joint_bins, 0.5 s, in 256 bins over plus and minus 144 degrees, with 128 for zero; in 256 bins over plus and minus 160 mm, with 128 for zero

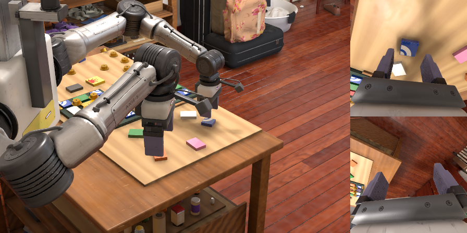R joints 114 45 -86 107 112 -104 65, 460 -202 359, 0 0 -100, 0 -100 0, 94. L joints 101 70 -118 97 91 -72 13, 487 469 67, 0 0 -100, -23 -97 0, 56. Torso joints 227. Base. Camera 684 -1209 991, -16 86 -49, 98 18 -1

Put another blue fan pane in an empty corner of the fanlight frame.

128 128 128 128 128 128 128 255 124 127 128 127 127 132 128 84 128 128 128 128
